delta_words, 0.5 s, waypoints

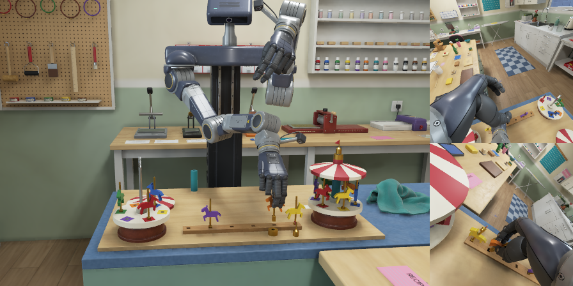R 173 381 1003, -2 100 -6, 9 -6 -99, 3, tips 15 38 124, 23 55 125, 7 55 125, -10 40 60, -21 39 54. L 117 36 1025, -50 87 -5, -10 0 99, 47, tips 15 -16 125, 24 -78 125, 7 -78 125, -10 -41 66, -21 -39 60. Base. Camera 470, 0 21 98, 100 -1 0

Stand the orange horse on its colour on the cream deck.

R left 55 up 32 away 52 ccw 5 close 3t502518493i498491496m499491495r500501497l500501497 L right 0 open 1t500500500i500500500m500500500r500500500l500500500 B500500500
